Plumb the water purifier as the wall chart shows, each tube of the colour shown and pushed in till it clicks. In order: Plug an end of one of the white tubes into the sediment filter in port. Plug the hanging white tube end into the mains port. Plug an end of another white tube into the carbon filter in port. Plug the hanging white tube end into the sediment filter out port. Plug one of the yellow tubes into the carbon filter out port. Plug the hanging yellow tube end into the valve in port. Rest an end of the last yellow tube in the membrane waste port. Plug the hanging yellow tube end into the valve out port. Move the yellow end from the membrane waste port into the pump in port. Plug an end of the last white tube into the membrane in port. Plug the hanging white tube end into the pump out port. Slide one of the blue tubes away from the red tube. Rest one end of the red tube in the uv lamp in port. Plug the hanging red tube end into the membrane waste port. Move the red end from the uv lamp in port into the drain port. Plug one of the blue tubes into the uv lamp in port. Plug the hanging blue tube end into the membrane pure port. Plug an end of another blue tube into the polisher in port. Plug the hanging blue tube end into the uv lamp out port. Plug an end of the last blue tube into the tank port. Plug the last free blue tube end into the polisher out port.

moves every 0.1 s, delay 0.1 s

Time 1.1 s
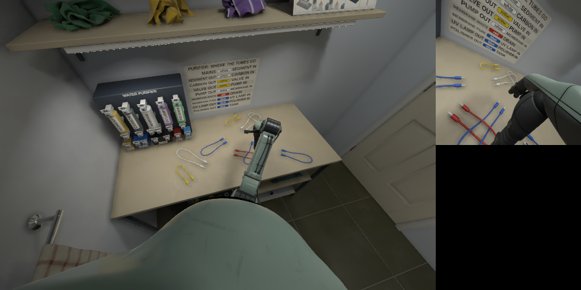C553 R560674395500600500516500599115t519487648i527625649m505626650r484626645e526649292 E509554

hold
Rm500498500
Ri497500500m500477498r500488501
Ri495500500m501448482r500451492
Ri493500499m502437455r502431465
Rm502456451r503443438
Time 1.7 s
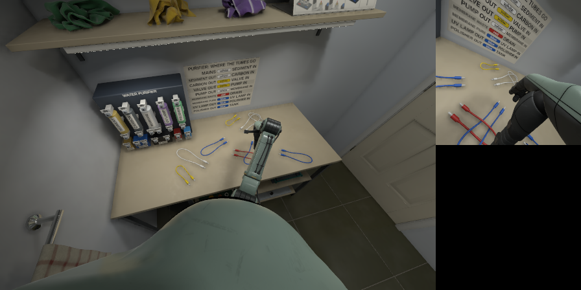C553 R560674395500600500516500599105t519487648i524625649m505597645r484605646e526649292 E509554

Rm502482466r504475447
Rm501496487
Rm500498492r500500492
Ri500501500m500500494
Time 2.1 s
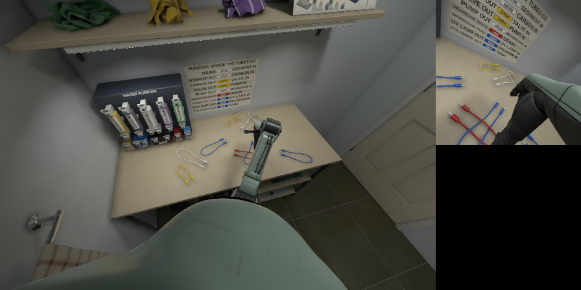C553 R560674395500600500516500599081t520487647i520621650m508553595r487549581e526649292 E509554

R495499499500501499500t500503501i500497500m500500496
R486499498499502499500t500507501i500493500
R471498496499503497500t500510501i500491500
R456496493498505495500t500510500i500491500
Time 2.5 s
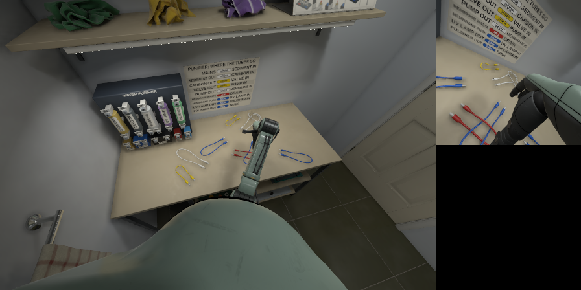C553 R556673394501600499518500598072t520493649i520615650m508553590r487548580e522651291 E509554

R446496490497506495500t500510500i500490500
R442495490497507494500t500510500i500490498
R442495489497507494500t500510500i500491495
R442496488498507495500t500510495i500496496
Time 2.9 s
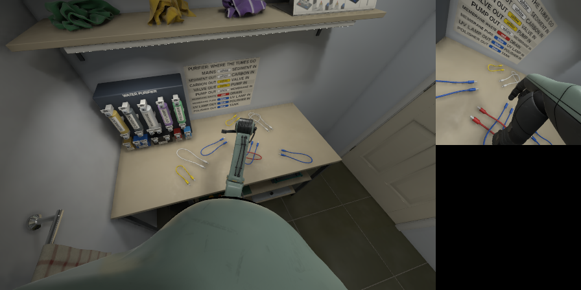C553 R536671391509600496526501596055t520504649i520603649m508553590r487548580e512653288 E509554

R442495487498507495500t500509497i500495499r500500499
R442495486498507494500t501518500i502481495m500500497r500500497
R444495487498506494500t500497502i500500497m500500501r499500500
R446496487498506495500t500496496m500500501r500500501
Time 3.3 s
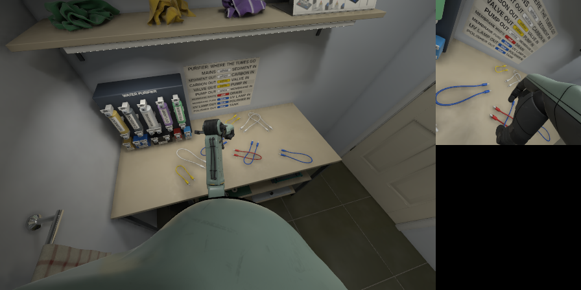C553 R510669385517598493537501593035t520518646i520591645m508553589r487549579e500655285 E509554

R456496489498505496500t500503499i500501500m501500500r500500501
R470498492498503497500t501520498i502482497m500500496r500500496
R485499496499502499500t499497498i499503500m500500501r500500501
R495499499t498491496m500500502r500500502
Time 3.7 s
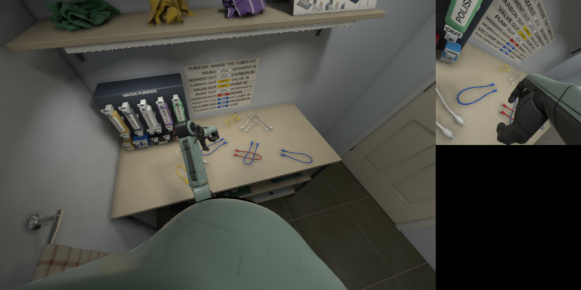C553 R491668380524597489544499590027t520524646i521587642m508553588r486549578e491654286 E509554

Rm500500502r500500502
Rt500495498
hold
R500502500t500499500
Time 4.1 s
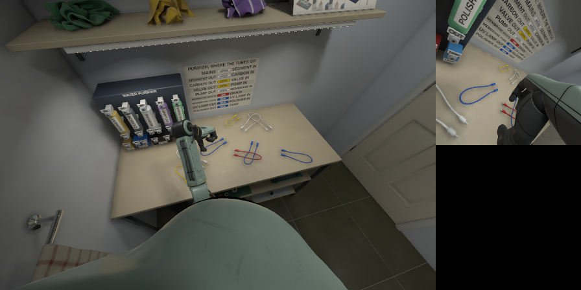C553 R490667380523597489545500589040t519515642i519597643m508552590r486548580e490653286 E509554

R500507500e500507500
R500513500e500514500
R500519500e500519500
R500524500e501521498
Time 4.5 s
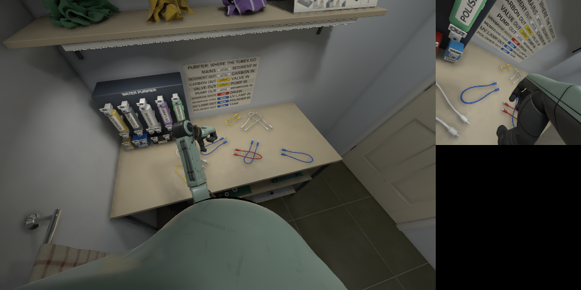C553 R490668380523597489545500589041t519514642i519597643m508552590r486548580e491654286 E509554

R500525500e501522498
R500522500e500521499
R500519500e500520500
R500519500e500520500
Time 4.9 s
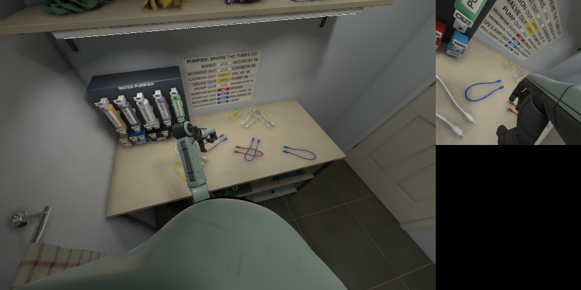C553 R490669380523597489545500589041t519514642i519597643m508552590r486548580e491654286 E509554

R500519500e500520500
R500520500e500520500
R500519500e500520500
R500520500e500520500
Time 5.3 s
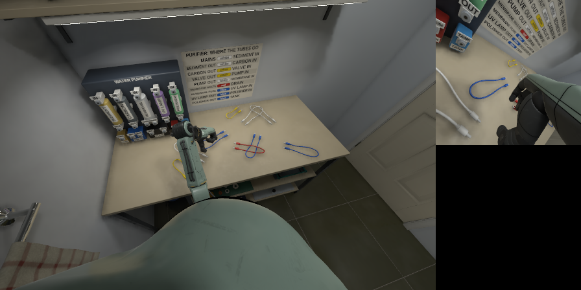C553 R490669380523597489545500589041t519514642i519597643m508552590r486548580e491655286 E509554

R500519500e500520500
R500519500e500520500
R500519500e500520500
R501517500e500519501
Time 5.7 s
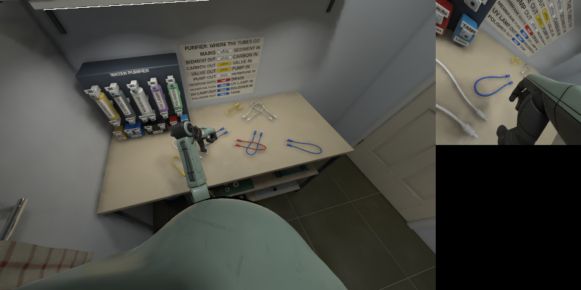C553 R490669380523597489545500589041t519514642i519597643m508552590r486548580e491654286 E509554

R501511500e499516503
R500504500
hold
hold
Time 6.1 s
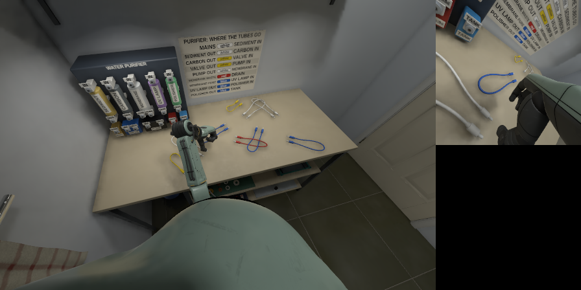C553 R490667380523597489545500589041t519514642i519597643m508552590r486548580e491653286 E509554

hold
hold
R500501500
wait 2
R500501500
hold
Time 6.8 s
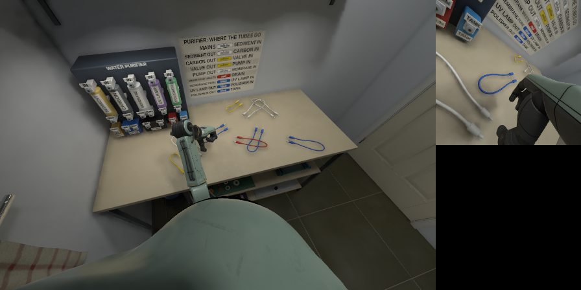C553 R490668380523597489545500589041t519514642i519597643m508552590r486548580e491653286 E509554

hold
hold
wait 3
R497503502500499500500
R494506505
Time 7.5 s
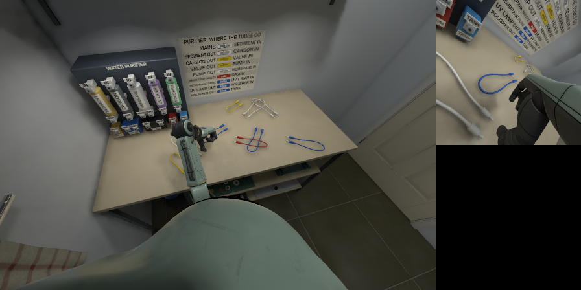C553 R490668380523597489545500590041t519514642i519597643m508552590r486548580e491654286 E509554

R490509508
R487512510500499500500
R488511509
R492508506
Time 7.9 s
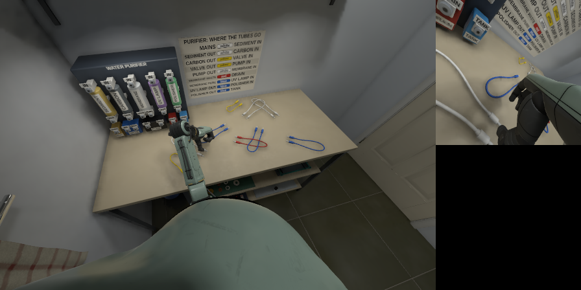C553 R484673384524596489543500590041t519514642i519597643m508552590r486548580e489652288 E509554

R496504503
hold
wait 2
R500501500
R500503500
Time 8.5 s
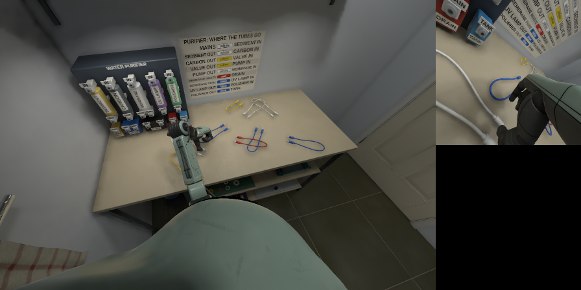C553 R483674385523597489543500590041t519514642i519597643m508552590r486548580e488652288 E509554

R500505500
R500506500
R500506500
R501505500
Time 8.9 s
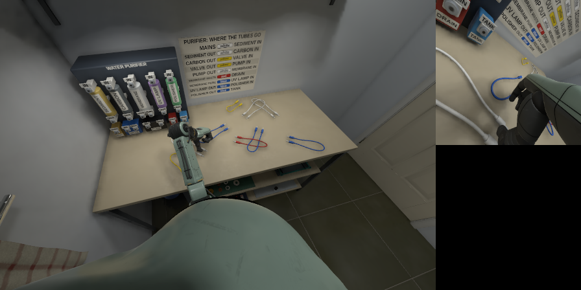C553 R483676385523597489543500590041t519514642i519597643m508552590r486548580e489653287 E509554

R501505499
R500506499
R500506500
R500506500
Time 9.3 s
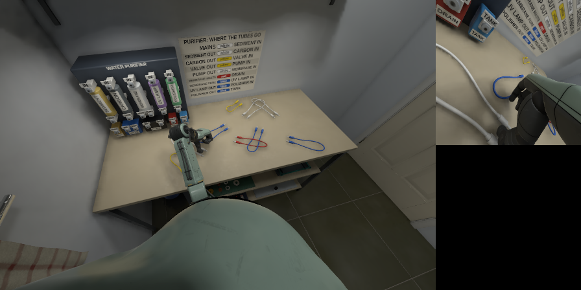C553 R483679385523597489543500590041t519514642i519597643m508552590r486548580e489653287 E509554

R500506500
R500506500t501500500
R500500500
Rt502500500i501500501
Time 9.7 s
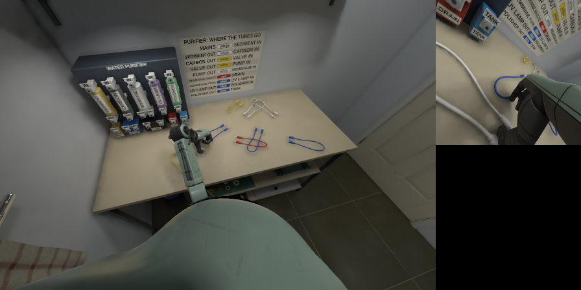C553 R483679385523597489543500590041t518515642i519597643m508552590r486548580e489653287 E509554

Rt501500500
hold
Ri500501500
hold
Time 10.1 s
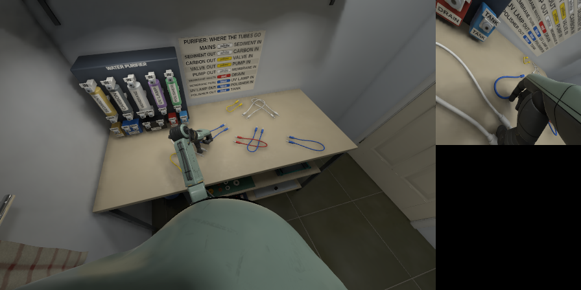C553 R483679385523597489543500590042t520514642i520597644m508552590r486548580e489653287 E509554

R501502500499499500500t500503495i500498495
R502503499499497500500t501505492i501495492
R503504499500496500500t502505492i502495492
R503504500500495500500t502505492i502495492
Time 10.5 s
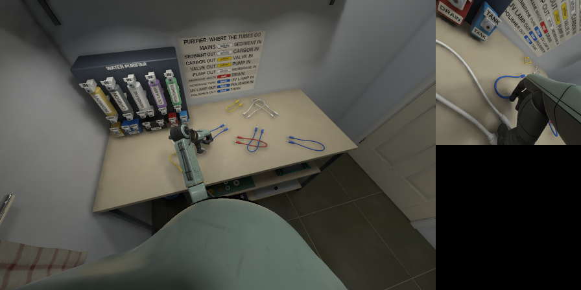C553 R484680384524596489541500591037t520518637i520595638m508552590r486548580e489653286 E509554

R502505500500495500500t501505494i501496495
R502505500500495500500i501496497
R503504500500496500500t500503499i500496499
R503504499500497500500i501495500
